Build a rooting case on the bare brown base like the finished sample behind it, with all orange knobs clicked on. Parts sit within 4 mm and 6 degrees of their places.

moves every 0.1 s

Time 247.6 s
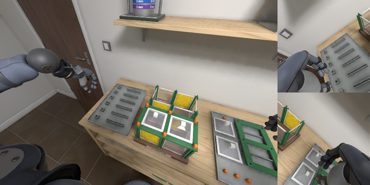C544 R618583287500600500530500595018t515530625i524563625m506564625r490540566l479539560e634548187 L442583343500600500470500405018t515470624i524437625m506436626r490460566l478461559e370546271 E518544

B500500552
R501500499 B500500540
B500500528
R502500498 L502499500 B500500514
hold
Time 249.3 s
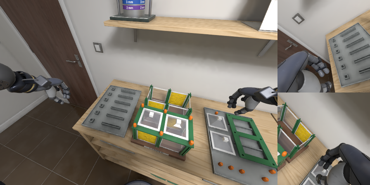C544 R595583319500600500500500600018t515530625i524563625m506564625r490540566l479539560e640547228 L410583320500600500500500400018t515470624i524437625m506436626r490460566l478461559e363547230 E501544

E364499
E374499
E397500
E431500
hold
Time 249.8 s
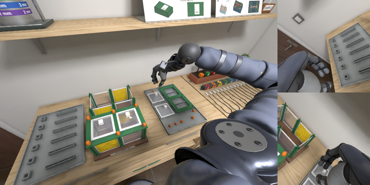C543 R523583356500600501441500581018t515530625i524563625m506564625r490540566l479539560e613548310 L372583248500600500559500419018t515470624i524437625m506436626r490460566l478461559e387547148 E465544

hold
hold
hold
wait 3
Rt500498500i500503501
Rt500489502i500514503m500508502r500500504l501500501
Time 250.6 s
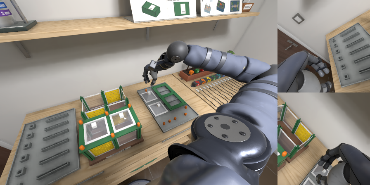C543 R516583357500600501437500578020t515529625i524565626m506564625r490540566l479539560e608548315 L371583241500600500563500422018t515470624i524437625m506436626r490460566l478461559e392547142 E462544

Rt500474502i499528503m500522503r499503529l501498516
Rt500464499i498532500m499530502r496531552l499512540
Rt500468496i497529495m498530499r496555550l493545546
Rm498523497r498563526l492566526
Rm499514497r501539505l492554503
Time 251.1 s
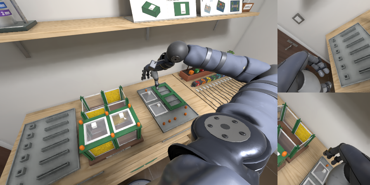C543 R516583357500600500437500578096t515490623i521601626m504602626r487596623l472589609e608548315 L371583241500600500563500422018t515470624i524437625m506436626r490460566l478461559e392547142 E462544

Rr501519498l499523495
Ri500504499l501507496
Rl501503498
hold
hold
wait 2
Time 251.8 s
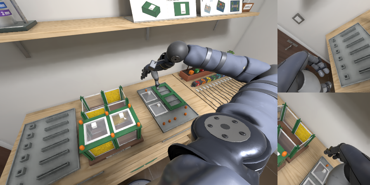C543 R516583357500600501437500578096t515488623i521605624m504607625r487607622l472602603e608548315 L371583241500600500563500422018t515470624i524437625m506436626r490460566l478461559e392547142 E462544

R501501501t500502501i500497501m500499500r500499500l499500500
R505506505500501500500t500515502i500488501m500490500r500491500l500492504
R510513511t500517501i500486501m500487500r500488500l500489505
R516522518500502500500i500488500m500487500r500489500l501489504
R522529524500503500500t500509499i500490499m500488500r500488500l500489502
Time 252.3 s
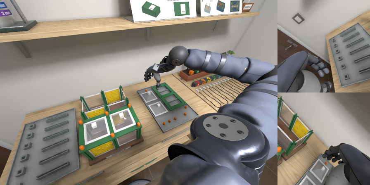C543 R521591363500600500439500579072t515505624i521590626m504593625r487595622l473590609e610546313 L371583241500600500563500422018t515470624i524437625m506436626r490460566l478461559e392547142 E462544

R525533528500504500500t500513500i500489500m500488500r500488500l500488501
R527536530500504500500t500507500i500488500m500488500r500488500l500495500
R528537531500504500500t500506500i500494500m500489500r500489500l500495500
R527537531501504500500t500503500i500495500m500495500r500495500
R527537530501504500500t500503500m500496500r500496500
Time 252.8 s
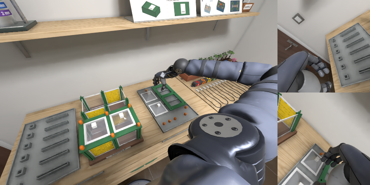C543 R536611379500600500445500584048t515515624i521577625m504578625r487579622l472579609e611544310 L371583241500600500563500422018t515470624i524437625m506436626r490460566l478461559e392547142 E462544

R527537530500504500500m500499500r500498500
R527537530500504500500t501515498i500491499m500495499
R527537530501504500500t501504500i500497500m500499500
R527538530501504500500t500499500i500502500
R527537530500504500500m500502501
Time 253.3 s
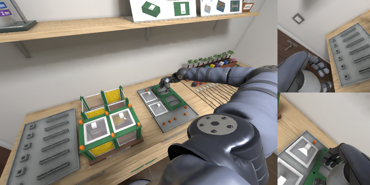C543 R551631396500600500451500587040t515520624i521574625m504575625r487577622l472579609e608549316 L371583241500600500563500422018t515470624i524437625m506436626r490460566l478461559e392547142 E462544

R527537531500504499500
R527536530500504499500i500501500
R526534529501504500500
R524531526501504500500
R518524520
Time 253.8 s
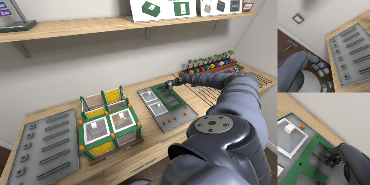C543 R564650411500600499458500591044t515518624i521576625m504576626r487577622l472579609e599560325 L371583241500600500563500422018t515470624i524437625m506436626r490460566l478461559e392547142 E462544

R512516514500502500500
R506508507
R502502502
hold
hold
R500504500
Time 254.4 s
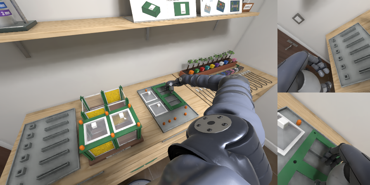C543 R567653414500600500459500591044t515518624i521576625m504576626r487577622l472579609e596565327 L371583241500600500563500422018t515470624i524437625m506436626r490460566l478461559e392547142 E462544

R500508500501500499500
R500512500
R500515499
R499515499
R500514500t500504501i500496500m500495500r500496500l500496500
